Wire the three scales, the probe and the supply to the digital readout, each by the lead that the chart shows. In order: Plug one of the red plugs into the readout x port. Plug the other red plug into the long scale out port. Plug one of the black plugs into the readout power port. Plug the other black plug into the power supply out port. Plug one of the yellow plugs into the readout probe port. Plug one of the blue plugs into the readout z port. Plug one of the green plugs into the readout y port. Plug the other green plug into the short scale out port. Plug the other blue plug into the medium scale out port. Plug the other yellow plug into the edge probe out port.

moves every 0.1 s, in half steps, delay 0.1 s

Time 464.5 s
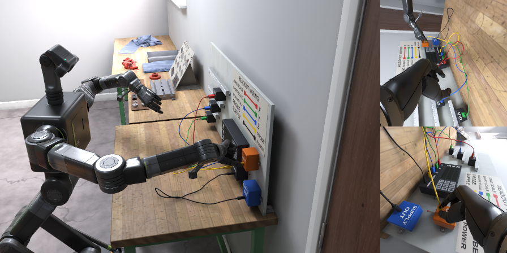C527 R541684533579559515481500598001t513535625i517556627m507545562r490543556l478542551e437658480 L457682657567570523468500595020t515478624i515429625m507456574r490459566l479461560e359668713

hold
Rt503515495i502484494
Rt501505499i500495499
Rt500499500i500501500
Rt500499500i500501500
Rt500498499i500502499
Ri500502499
Rt500494500i499507499m500500502r500499502l500499501
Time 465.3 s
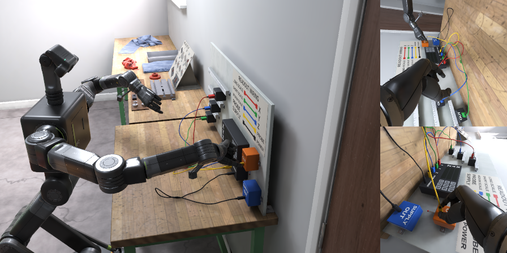C527 R541684533579559515481500598004t513533624i517559627m507545562r490543556l478542551e437658480 L457682657567570523468500595020t515478624i515429625m507456574r490459566l479461560e359668713

Rt501494500i498507499m500499505r500498504l500499503
Rt502497500m500497506r500499503l501498506
Ri499501500m500499504r500499506l500499504
R494494498t501500500i500501500m500500502r500499505
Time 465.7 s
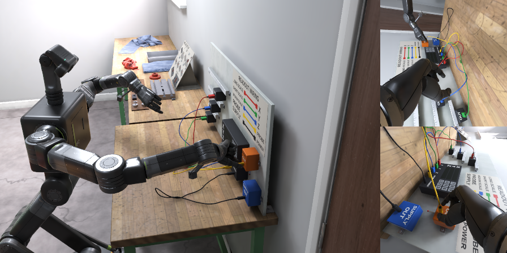C527 R541684533579559515481500598011t514528624i515566625m507543568r490541559l478540555e437658480 L457682657567570523468500595020t515478624i515429625m507456574r490459566l479461560e359668713

R474484495m500500502r500500504l500500502
R450470489500500502500r500500502
R426458482500502504500m500500502r500500502
R409456476500506504500t501496500i500503500m500500502l500500502e438462426
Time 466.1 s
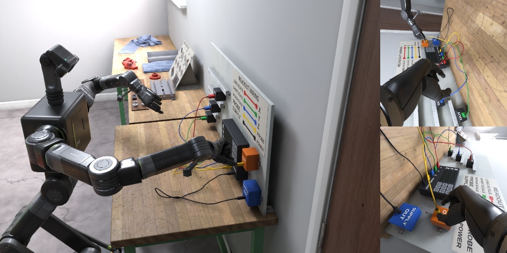C527 R535680532579560515482500598012t515528624i515566625m507543570r490541564l478540557e433656475 L457682657567570523468500595020t515478624i515429625m507456574r490459566l479461560e359668713

R401470466500512504500t501491500i500509500m500500502
R399488461500516506500t500489500i500511500m500500502r500500501
R399502457500518506500m500500502l501500501
R403506456500520506500m499501502
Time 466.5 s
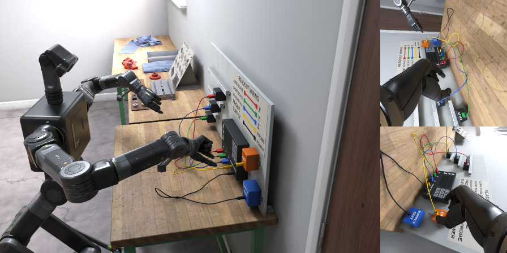C527 R517676526578562508489500599023t515520624i515574626m507543572r490540566l478540559e419650459 L457682657567570523468500595020t515478624i515429625m507456574r490459566l479461560e359668713

R403510454500520506500i500501500l501499501e409488446 Le502500500
R403510454500520506500
R403510454500520506500
R403508454502522506500
